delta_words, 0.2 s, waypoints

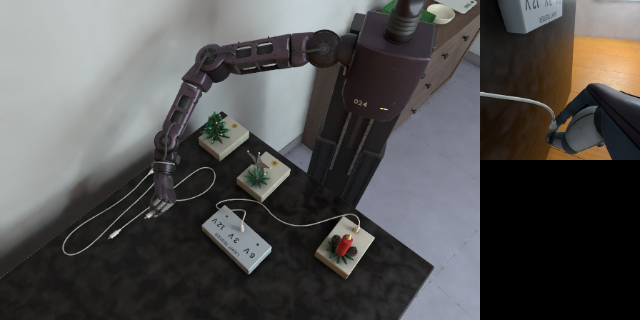R -246 947 481, -60 63 -49, 63 0 -77, 2, tips 12 28 105, 13 49 107, 6 37 57, -8 35 50, -18 34 45. Base. Camera 2071, 0 82 57, 100 0 0

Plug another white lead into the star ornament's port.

R right 0 close 2t500507498i501492498m500500500r500500499l500499500 B485555475
